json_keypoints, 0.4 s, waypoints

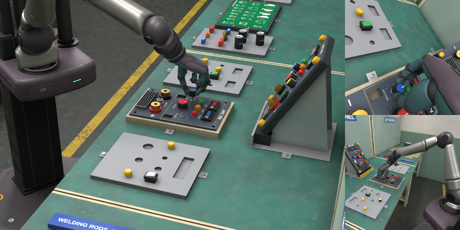R 534 289 62, 0 0 -100, 31 95 0, 15, tips 15 31 124, 23 62 125, 6 60 125, -10 43 56, -22 42 51. Base. Camera 1744 -599 870, -71 48 -51, 56 83 0
{"arm": {"points": [534.0, 289.7, 181.9, 528.7, 272.6, 62.0, 539.4, 305.9, 61.9], "thumb": [15.3, 31.0, 123.8], "index": [23.4, 61.7, 125.4], "middle": [6.3, 60.2, 124.7], "ring": [-9.7, 43.3, 55.6], "little": [-21.8, 41.6, 51.1]}, "base": [0.0, 0.0, 0.000]}

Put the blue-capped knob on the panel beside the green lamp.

{"arm": {"points": [534.1, 289.7, 179.5, 530.9, 280.2, 59.5, 536.9, 299.7, 59.6], "thumb": [16.2, 40.7, 121.1], "index": [22.5, 55.6, 123.3], "middle": [6.1, 55.2, 122.8], "ring": [-9.8, 43.5, 55.5], "little": [-21.4, 41.6, 51.1]}}
